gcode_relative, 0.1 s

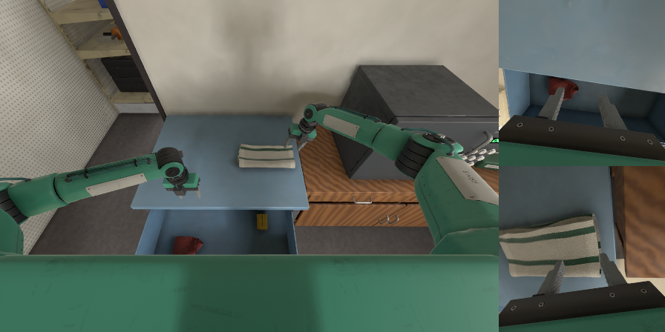R 718 -208 906, 1 25 -97, -2 -97 -25, 60. L 453 232 921, -2 -3 -100, -1 -100 3, 59. Base. Head 0 54. Camera 129 1 1569, 58 0 -81, 0 -100 0

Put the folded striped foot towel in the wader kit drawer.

T2 G91 G1 X22.6 Y-17.2 Z-1.3 A-1.1 B-0.1 C0.0 S59.1
